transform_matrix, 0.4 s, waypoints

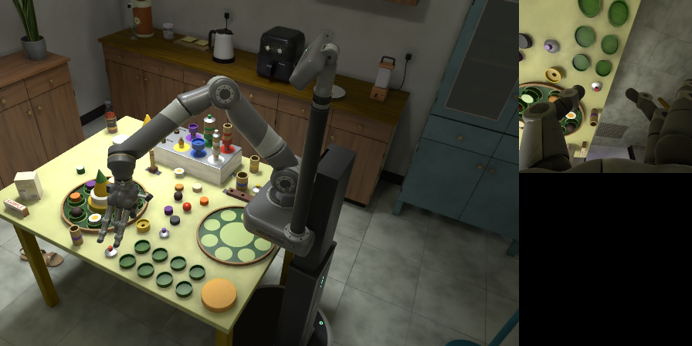R 514 387 1082, 3 7 -100, -27 96 6, 72, tips 0 -49 176, 30 124 158, 0 47 178, -30 122 159. Base. Camera -352 1101 2133, 35 -72 -60, -87 -49 8
matrix: -0.962 -0.271 0.026 0.514 -0.269 0.961 0.068 0.387 -0.043 0.059 -0.997 1.082; gripper: 0.072; thumb: 0.000 -0.049 0.176; index: 0.030 0.124 0.158; middle: 0.000 0.047 0.178; ring: -0.030 0.122 0.159
base: 0.000 0.000 0.000

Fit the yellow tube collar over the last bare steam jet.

matrix: -0.997 0.000 0.081 0.575 0.005 0.998 0.059 0.283 -0.080 0.059 -0.995 0.996; gripper: 0.073; index: 0.030 0.125 0.157; ring: -0.030 0.125 0.157
